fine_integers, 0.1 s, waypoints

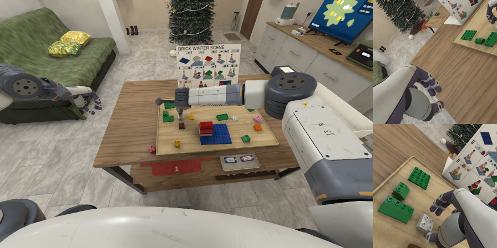R 608 81 852, 0 0 -100, 99 14 0, 39, tips 15 20 124, 24 73 125, 7 73 125, -10 40 66, -21 39 59. L 469 429 991, 0 0 -100, -99 17 0, 16, tips 15 -31 124, 24 -62 126, 6 -62 125, -10 -40 66, -22 -39 60. Base. Head 5 51. Camera 125 7 1365, 62 6 -78, 9 -100 0
60786,8130,85150,20543,23682,-1,3868,1470,1977,12437,2419,7341,12536,663,7349,12515,-990,3991,6569,-2148,3889,5950,46888,42939,99071,-20237,24026,-67,1583,1507,-3137,12416,2356,-6227,12573,613,-6212,12512,-987,-4003,6632,-2152,-3880,6000,0,0,0,883,8956

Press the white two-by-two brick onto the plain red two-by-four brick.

60749,8119,83242,20530,23695,0,3864,1463,1949,12435,2423,7373,12535,666,7342,12518,-993,3995,6585,-2133,3963,5819,46862,42929,99040,-20237,24028,-64,1577,1539,-3170,12449,2358,-6221,12574,614,-6289,12574,-996,-3990,6610,-2144,-3942,5967,-9,0,0,926,8956
